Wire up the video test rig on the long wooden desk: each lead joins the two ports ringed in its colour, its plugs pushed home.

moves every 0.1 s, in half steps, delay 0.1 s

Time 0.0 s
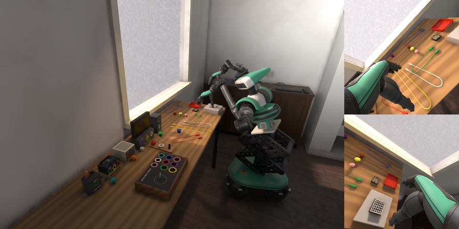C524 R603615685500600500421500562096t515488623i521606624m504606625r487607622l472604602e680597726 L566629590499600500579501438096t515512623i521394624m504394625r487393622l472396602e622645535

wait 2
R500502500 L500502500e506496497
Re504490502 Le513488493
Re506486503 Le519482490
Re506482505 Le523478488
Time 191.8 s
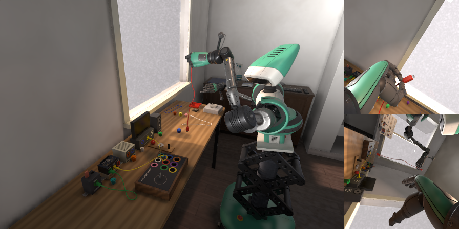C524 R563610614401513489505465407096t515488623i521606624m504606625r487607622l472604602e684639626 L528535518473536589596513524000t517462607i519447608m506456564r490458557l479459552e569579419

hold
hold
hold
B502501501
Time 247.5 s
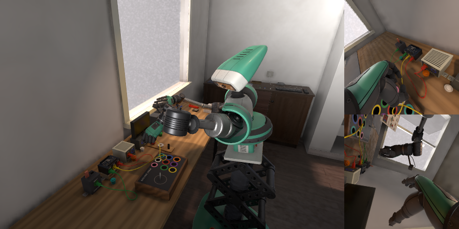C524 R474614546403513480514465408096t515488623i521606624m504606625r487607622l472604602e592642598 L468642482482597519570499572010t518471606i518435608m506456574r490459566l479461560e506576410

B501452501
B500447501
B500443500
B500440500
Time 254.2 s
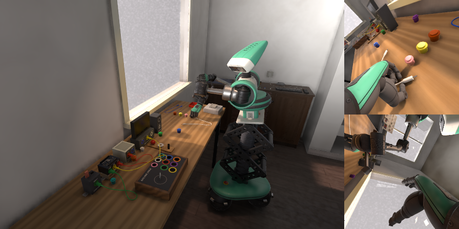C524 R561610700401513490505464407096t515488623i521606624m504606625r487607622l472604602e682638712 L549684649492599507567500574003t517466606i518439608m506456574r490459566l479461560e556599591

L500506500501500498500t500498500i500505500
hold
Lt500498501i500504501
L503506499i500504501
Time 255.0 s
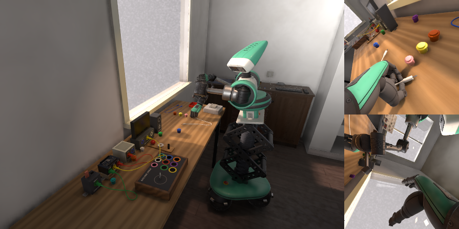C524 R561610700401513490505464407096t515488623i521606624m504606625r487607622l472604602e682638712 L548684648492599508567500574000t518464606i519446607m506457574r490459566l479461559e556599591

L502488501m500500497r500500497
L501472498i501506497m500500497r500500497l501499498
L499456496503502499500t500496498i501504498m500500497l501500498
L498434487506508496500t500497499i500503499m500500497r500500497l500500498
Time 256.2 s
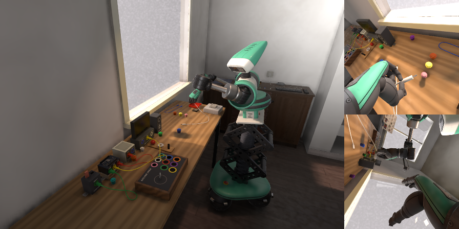C524 R561610700401513490505464407096t515488623i521606624m504606625r487607622l472604602e682638713 L545640634508596527584479550000t517462606i519447608m507456563r490459557l478459552e548576551

L465400443514512509500r500498499e528480402
L463400443512510513500t501492497i498507496e532488409
L461400442512506515500t501495498i498504497
L461410436509502516500
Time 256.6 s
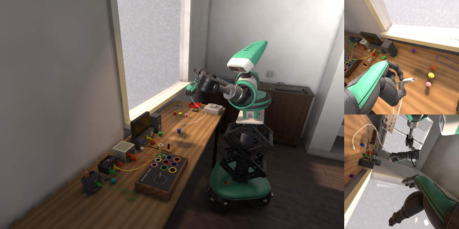C524 R561610700401513490505464407096t515488623i521606624m504606625r487607622l472604602e682638713 L537618621504593537590480540000t517462606i521447608m507455563r490457556l478458551e554572529

L457418428507500515500t502496499i501504498m500500501l500500501
L452432420504496514500m500500502r500501501l501501501
L449444410501492515500t501496498r500501502e537520437
L449452408499488515500m500501502l501501501e536518445
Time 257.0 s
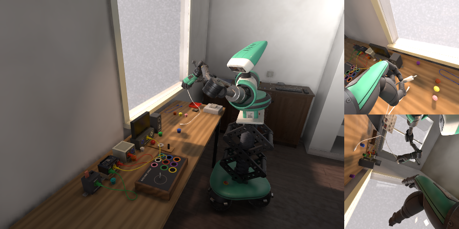C524 R561610700401513490505464407096t515488623i521606624m504606625r487607622l472604602e682638713 L526598603492591542591489539000t517462607i519447608m507455564r490457557l478459552e564576510

L452458413498488512500l500500501
L464468434497490509500r500500501l500500501
L476480460497492508500m500500501
L488490481
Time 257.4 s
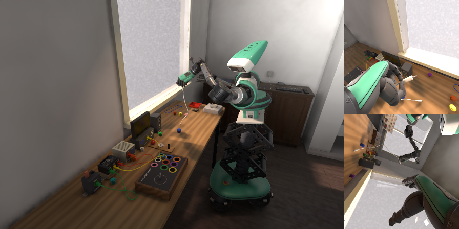C524 R561610700401513490505464407096t515488623i521606624m504606625r487607622l472604602e682638713 L517591587483590540589496546000t517462606i519447608m507456565r490458558l478459553e568579503

hold
Lm500500499
Lr500500499
hold
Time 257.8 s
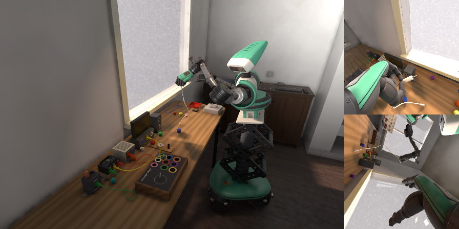C524 R561610700401513490505464407096t515488623i521606624m504606625r487607622l472604602e682638713 L516589585480590539588498548000t517462606i519447608m507456566r490458558l478459553e569580502

hold
hold
hold
hold
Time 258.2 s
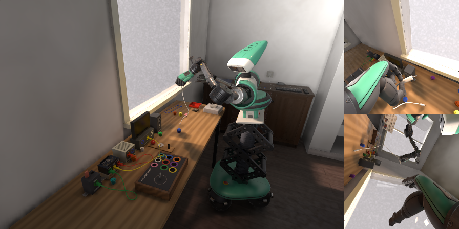C524 R561610700401513490505464407096t515488623i521606624m504606625r487607622l472604602e682638713 L516590585480590539588498548000t517462606i519447608m507456565r490458558l478459553e569580502

R492500487501500498500 L505506487501498496500
R483500471502498494500 L509516469501496490500
R468498446503496491500 L513530443502494482500
R454498425503496486500e462470525 L518542419504492476500
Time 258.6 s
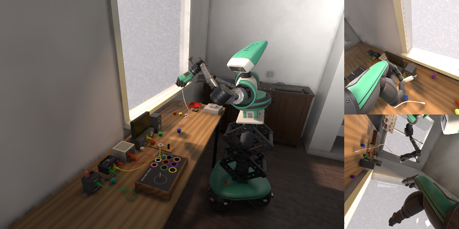C524 R558610696402516489505465407096t515488623i521606624m504606625r487607622l472604602e679636714 L517592580484591540587494549000t517462606i519447608m507456565r490458558l478459553e572583498

R445500409503496484500e446470526 L522548402504488472500
R441502401503494486500e430480518 L523552398504486472500
R440502400501494490500 L517560404501484473500
R439502402501494492500 L504566415498480474500m500500501r500500501
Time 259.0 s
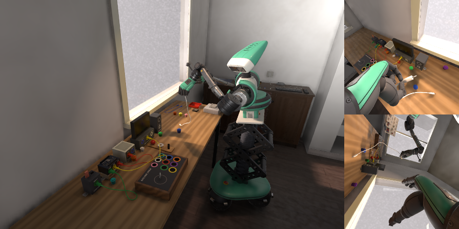C524 R547611679404526486505466406096t515488623i521606624m504606625r487607622l472604602e669632718 L522602562497591542580477555000t517462606i519447608m507456565r490458558l478459553e580593491

R439502402500494494500 L485578435495478479500m500500502l501500501
R439502400499494497500e410500484 L465590456491476484500r500501502
R439504400e412500478 L450598468489474490500
R439504400499496502500e414504468 L443600474488472492500m500500501l500501501
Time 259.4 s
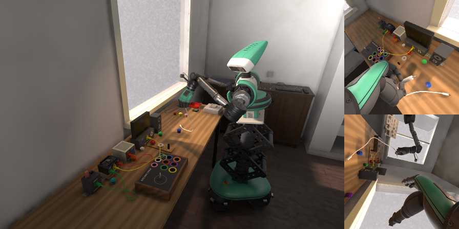C524 R532612654406530482507466406096t515488623i521606624m504606625r487607622l472604602e645632715 L518622547506592539564467570000t517462606i519447608m507456567r490458559l479459554e586599487

R440504399499496504500e413506459 L443602476489472494500r500500501
R438504398498496506500e415504451 L443602476490472499500m500500501
R438504398497498508500e420506444 L445600476491470501500m500500501
R440502399497498509500e424506438 L447596477493472502500l501500501
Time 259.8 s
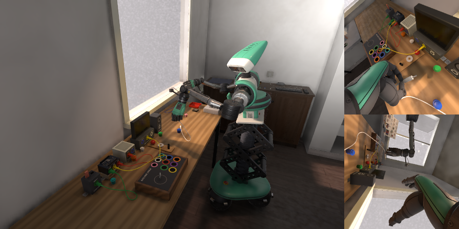C524 R519612633406527479511465407096t515488623i521606624m504606625r487607622l472604602e627632705 L505644541502594533546470584000t517462606i519447608m507456568r490459560l478460555e579597491

R441506397498500512500e429506431 L452590479495480502500
R440506399498502512500e433504424 L457578483497486503500
R445504402498502512500e440504422 L464566487499492504500
R450504413498502512500e450502425 L470556489499496502500
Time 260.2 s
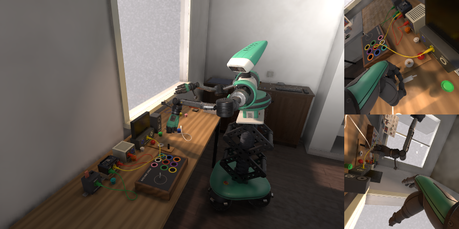C524 R507613613404521479513465407096t515488623i521606624m504606625r487607622l472604602e615633693 L496661536498596529535473590000t517462606i519447608m507456568r490459561l479460555e574597495

R463502436499502510500 L479540493499498502500
R476500460499502508500 L487522495
R490500480 L494508498
Ll500500499
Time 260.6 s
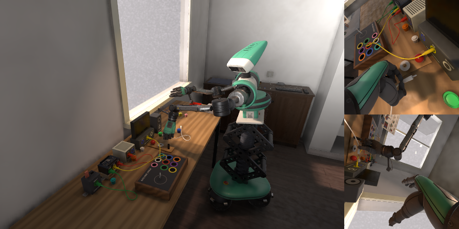C524 R499614599403514480514465407096t515488623i521606624m504606625r487607622l472604602e607633681 L491671534496596529533474591000t517462606i519447608m507456568r490459561l479460555e570597498

Lm500500498r500500498
Ll500499498
L499500502m500500498r500499498
L492502506498498499500
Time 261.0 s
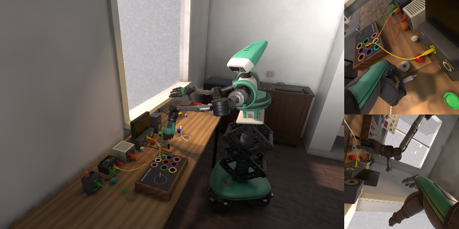C524 R499614598403513480514465408096t515488623i521606624m504606625r487607622l472604602e607633680 L491671534496596529533474591000t517462606i519447608m507456566r490459559l479460554e570597498

L483504513499498497500e475488523
L469506521498500493500
L457508527496500492500
L453512530494498492500
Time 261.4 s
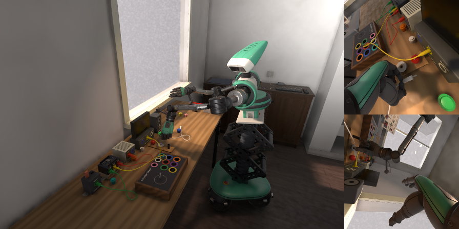C524 R499614598403513480514465408096t515488623i521606624m504606625r487607622l472604602e607633680 L487672537498596528532474591000t517462606i519447608m507456566r490458559l479459553e565595503

L455510531496498492500m500499499r499500499l500500499
L464504525498498495500
L473500516
L482498509
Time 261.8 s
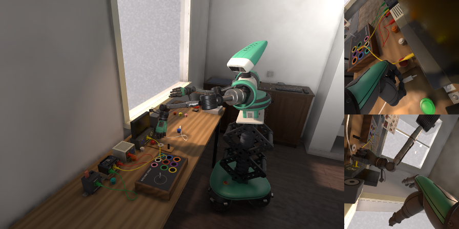C524 R499614598403513480514465408096t515488623i521606624m504606625r487607622l472604602e607633680 L477674543504597525529475592000t517462606i519447608m507455565r490458558l478459552e554596517

L490498505
L495500502
hold
hold
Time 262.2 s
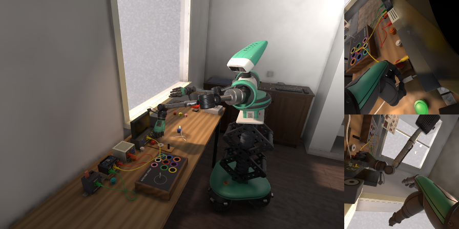C524 R499614598403513480514465408096t515488623i521606624m504606625r487607622l472604602e607633680 L475674544504597525529475592000t517462606i519447608m507455565r489458558l478459552e553596519

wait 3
L501498498
Lm500500499r500499499l500499499
hold
hold
L500498500
hold
L497498503
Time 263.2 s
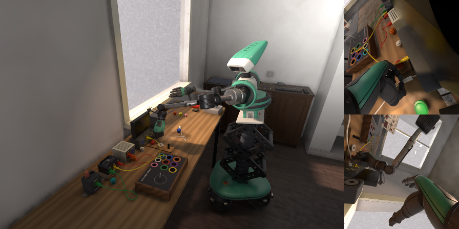C524 R499614598403513480514465408096t515488623i521606624m504606625r487607622l472604602e607633680 L475674544503597525529475592000t517462606i519447608m507455564r490457557l478458551e554596519

L494498504
L492498506
L492498506
L492498506503500503500
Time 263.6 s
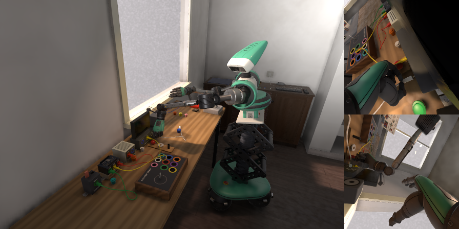C524 R499614598403513480514465408096t515488623i521606624m504606625r487607622l472604602e607633680 L473674545504597525529475592000t517462606i519447608m507455564r490457557l478458551e553597521

L492498506504500506500t502495498i501505497
L492498504502500505500t502494497i501506496m500500499
Lt502493497i501507496r500500499
Lt502492496i501508495
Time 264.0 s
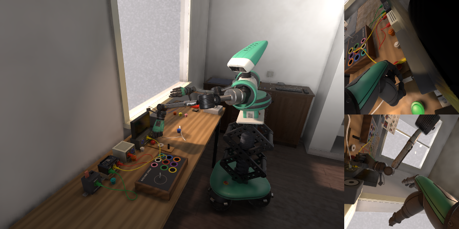C524 R499614598403513480514465408096t515488623i521606624m504606625r487607622l472604602e607633680 L472674545501596527529474592000t516462606i519447608m507455564r490457557l478458551e553597520

Lt503491495i502509494
L496496505t504488493i503512492
L493496508t505481488i504518487m500500501r500500501
L488494509501500504500t505481487
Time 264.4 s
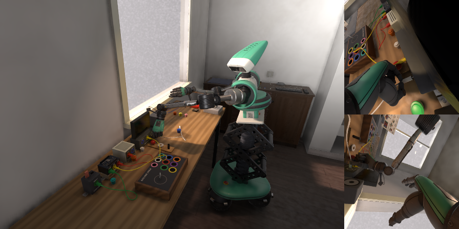C524 R499614598403513480514465408096t515488623i521606624m504606625r487607622l472604602e607633680 L472674545501596527529474592000t516462606i519447608m507455563r490457556l478458551e553597520

L485496512502500505500t505480487i505519486
L483496513502502505500t505480486
L480496514502502505500t506479486i505520485e495492513
L477496517504500508500
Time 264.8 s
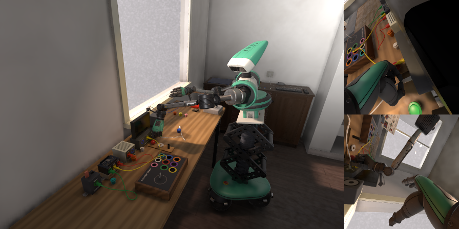C524 R499613598403513480514465408096t515488623i521606624m504606625r487607622l472604602e607633680 L471674546498596528530474592000t514461606i519447608m507455564r490457557l478458551e552596521

L476494521504500508500t507478484i505521483r500500499
L473494522
L473494522t507477483i505523482m500500499
L476494521503504503500
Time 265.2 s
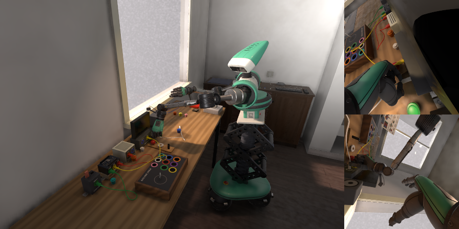C524 R500613597403513480515465407096t515488623i521606624m504606625r487607622l472604602e607633680 L470673546496596528529474592000t512460606i519446609m507455564r490457556l478458551e552596521

Li506523481
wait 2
L474494525
L472492526502504505500
L469492527
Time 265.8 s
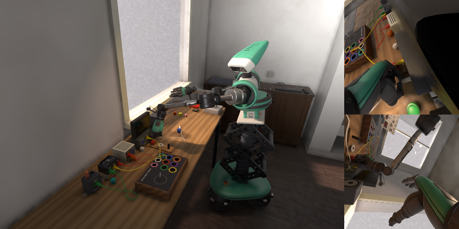C524 R500613598403513480514465407096t515488623i521606624m504606625r487607622l472604602e607633680 L470673546495596529530474592000t512460606i519446609m507455563r490457556l478458551e552596521

L469492529502504505500
L494506504500500500500
hold
hold
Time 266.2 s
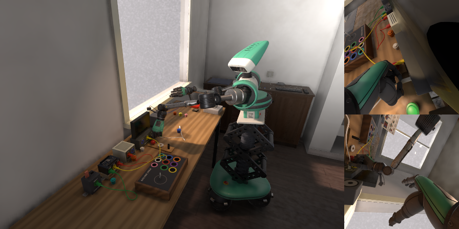C524 R499613598403513480514465407096t515488623i521606624m504606625r487607622l472604602e607633680 L470674546493595529529474592000t512460605i519446609m507455563r490457556l478458551e553596520

L489502509
hold
hold
L488502509
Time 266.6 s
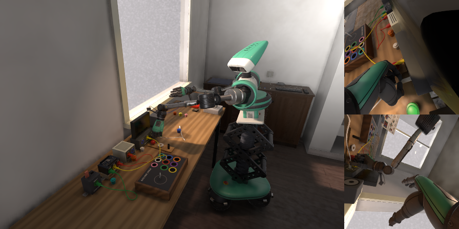C524 R499613598403513480514465408096t515488623i521606624m504606625r487607622l472604602e607633680 L470674546494596529529474592000t512460605i519446609m507455563r490457556l478458551e553596520

L490500509500502500500
L488500511
L487498512
L487498512
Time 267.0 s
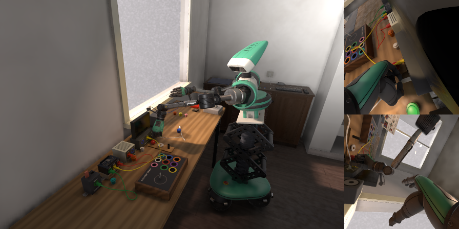C524 R499613598403513480514465408096t515488623i521606624m504606625r487607622l472604602e607633680 L470674546495596528529474592000t512460605i519446609m507455563r490457556l478458551e553596520

L485498514
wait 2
L485498514
L484496516
L483494517
L483492519
L482490521
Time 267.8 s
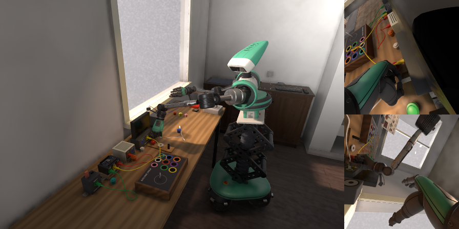C524 R499613598403513480514465407096t515488623i521606624m504606625r487607622l472604602e607633680 L470674546495596528528475593000t512459605i519446609m507455563r490457556l478458551e552596521

L479490522
L479488524
L479490524
hold
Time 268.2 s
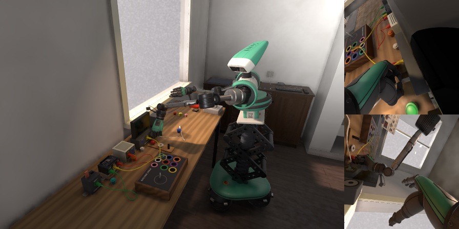C524 R499613598403513480514465407096t515488623i521606624m504606625r487607622l472604602e607633680 L469673547495596528528474593000t512459605i519446609m507455563r490457556l478458551e552596521

hold
hold
L486496516
L489498513
L495500509t508484489i504518486m500500502r500500502l501501501
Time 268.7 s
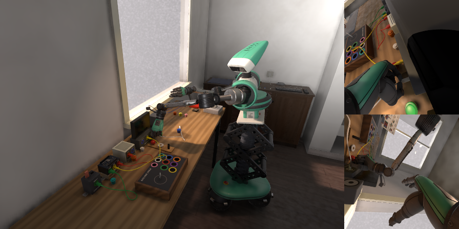C524 R499613598403513480514465407096t515488623i521606624m504606625r487607622l472604602e607633680 L469673547495596528528474592000t512459605i519446609m507455563r490457556l478458551e552596521

L499502504t506497497i501504495m500501507r500503504l501502505
L501502503t504507501i499494499m499500507r500502505l500501505
L501498503t504508501i499492499m499500504r500501504l500501504
L504488501t504509502i499492500m500500502
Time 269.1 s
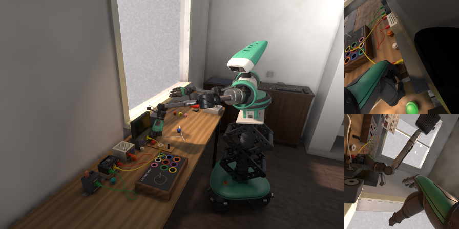C524 R499614599403513480514465408096t515488623i521606624m504606625r487607622l472604602e607633680 L470673548494596529530474592001t516465606i518441608m506456570r490460562l478460556e553596520

L510476497t502504501m500500502r500500502l500500502
L523458489t500501500i500499500m500500502r500500502
L536440483t500502500i500499500m500500502r500500502l501500502
L548428477497504501500m500500502r500500502l501500501e539476444
